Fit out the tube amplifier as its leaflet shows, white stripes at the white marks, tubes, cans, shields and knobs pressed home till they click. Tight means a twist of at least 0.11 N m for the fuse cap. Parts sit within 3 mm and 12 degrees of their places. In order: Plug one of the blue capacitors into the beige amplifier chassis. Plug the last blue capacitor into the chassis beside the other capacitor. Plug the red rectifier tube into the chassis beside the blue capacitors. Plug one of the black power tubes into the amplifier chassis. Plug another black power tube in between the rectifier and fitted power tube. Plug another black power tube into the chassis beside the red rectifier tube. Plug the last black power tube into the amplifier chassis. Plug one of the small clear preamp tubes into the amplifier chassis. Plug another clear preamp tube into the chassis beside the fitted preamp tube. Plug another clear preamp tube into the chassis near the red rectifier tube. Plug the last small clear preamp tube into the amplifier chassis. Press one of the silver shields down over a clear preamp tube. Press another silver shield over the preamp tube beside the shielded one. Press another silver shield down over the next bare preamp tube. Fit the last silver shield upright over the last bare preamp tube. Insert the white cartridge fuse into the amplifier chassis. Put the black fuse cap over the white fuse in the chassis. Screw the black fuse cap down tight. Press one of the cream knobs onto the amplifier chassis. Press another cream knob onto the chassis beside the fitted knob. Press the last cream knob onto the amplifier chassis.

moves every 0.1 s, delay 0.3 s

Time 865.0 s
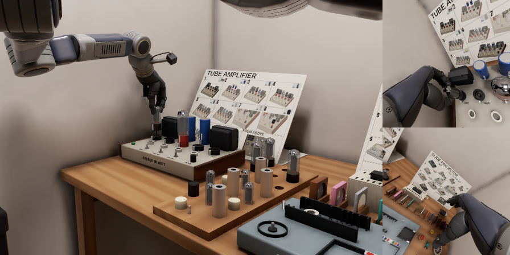C512 R605499375500600500569500572096t515488623i521606624m504606625r487607622l472604602e585496294 L476545541497600502469501405023t515474624i524436625m506436625r490457556l478459551e413499459

L499503499
Lt501490498m499506497
Lt501489497i499503499
Lt501487497i499504499m499507497
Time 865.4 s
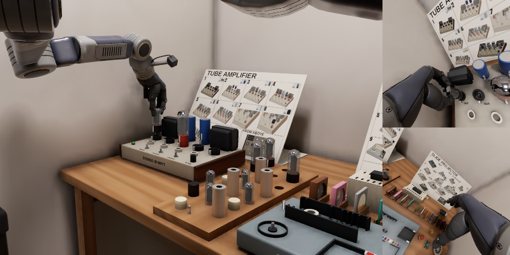C512 R605499375500600500569500572096t515488623i521606624m504606625r487607622l472604602e585496294 L476546541497600502469501405023t515474624i524436625m506436625r490457556l478459551e414500459

L499502499
L499498499
L499494499
L499493499t501490498i500504499m501506498
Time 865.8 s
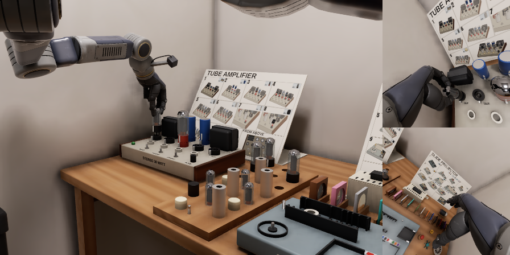C512 R605499375500600500569500572096t515488623i521606624m504606625r487607622l472604602e585496294 L476547541497600502468501405022t515473624i523436625m505436624r490457556l478459551e414500459

Lt500492498i500503499m501505498
hold
hold
L500500499499500499500
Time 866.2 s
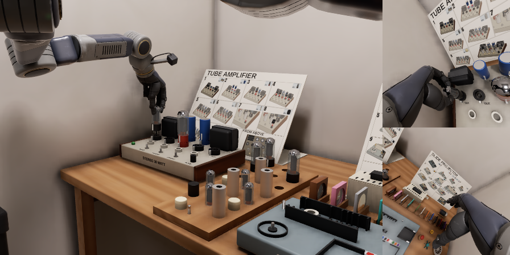C512 R605499375500600500569500573096t515488623i521606624m504606625r487607622l472604602e585496294 L476545541497600502469501405022t516474624i524436625m506436625r490457556l478459551e413500459

L499501500
L499501499
L499502499
L499504499
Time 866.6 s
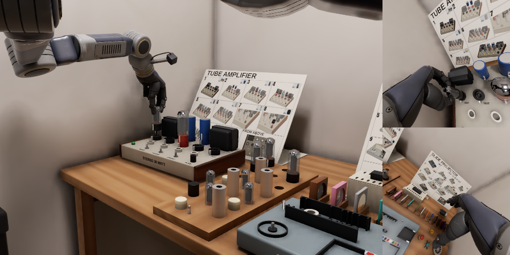C512 R605499375500600500569500572096t515488623i521606624m504606625r487607622l472604602e585496294 L476545541498600501469500405023t516474624i524436625m506436625r490457556l478459551e414500459

L499505499
L500503499
hold
hold
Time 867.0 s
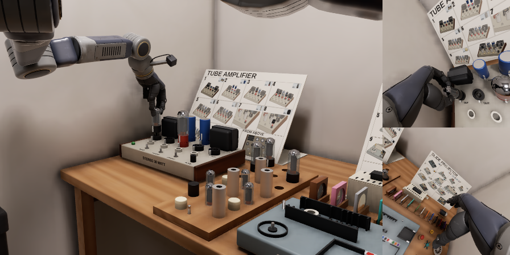C512 R605499375500600500569500572096t515488623i521606624m504606625r487607622l472604602e585496294 L476547541498600501469500405023t516474624i524436625m506436625r490457556l478459551e414501459

hold
L499502499t501485497i499505499m499508497r500500501l500500501
L499506499t502477493i498509497m499512495
L500509499t502476493i498510497m499513495
L500509499i498511496m500514494l501500500
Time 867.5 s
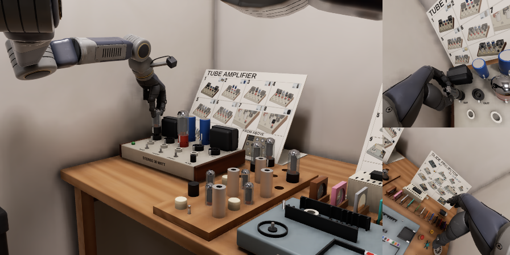C512 R605499375500600500569500572096t515488623i521606624m504606625r487607622l472604602e585496294 L476548541498600501469500405022t516474624i524436625m506436625r490457556l478459551e414501458

L499512498t502475491i499512496m500514494r500500499e501503499
L499516499499500500500t502471489i498513496m500515493e501503499
L499516499t502468488i498514496m499517493
Lt503466486i497516495m499516494
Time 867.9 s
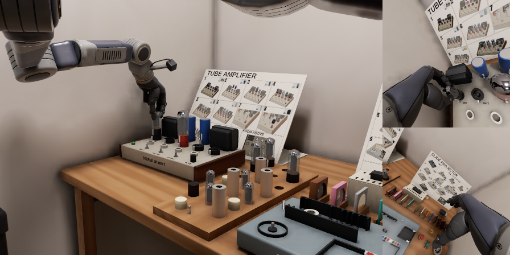C512 R605499375500600500569500572096t515488623i521606624m504606625r487607622l472604602e585496294 L476550541498600502468502405021t516473624i524437625m506437624r490457557l478459552e414502458

hold
hold
L499508499
L499502499
